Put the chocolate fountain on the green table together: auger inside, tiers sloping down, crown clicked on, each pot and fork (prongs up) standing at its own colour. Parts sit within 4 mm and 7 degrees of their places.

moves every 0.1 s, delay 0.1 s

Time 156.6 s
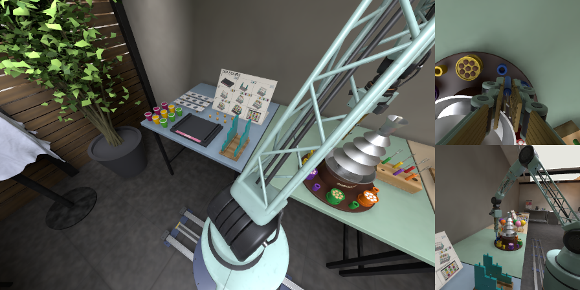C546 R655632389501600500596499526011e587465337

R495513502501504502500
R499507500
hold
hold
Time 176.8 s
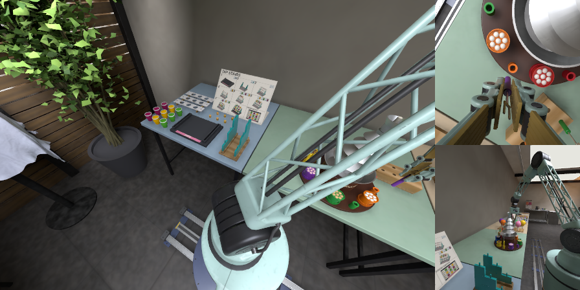C546 R682623325502600502505498600011e595460302

R446499477498494502500
R443499483499494502500
R442500490499493502500
R442500499499493502500
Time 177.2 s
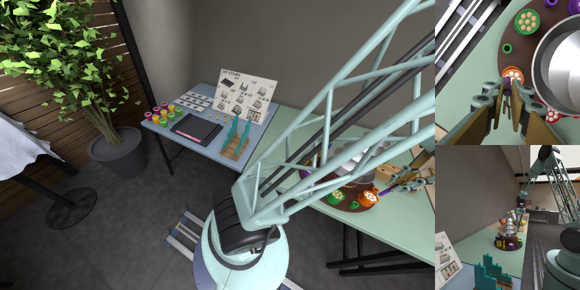C546 R657623315502600501495499600011e575450296

R442502508499493503500
R444504519499494503500
R448506528499494503500
R454511534500493502500
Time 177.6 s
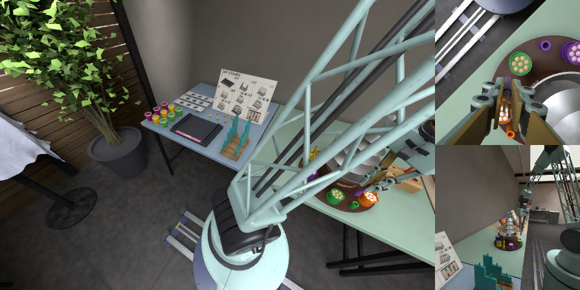C546 R636623318502600500487500599011e564446297

R461516535501494502500
R471521531502494503500
R480523523502495503500
R491520514503497502500
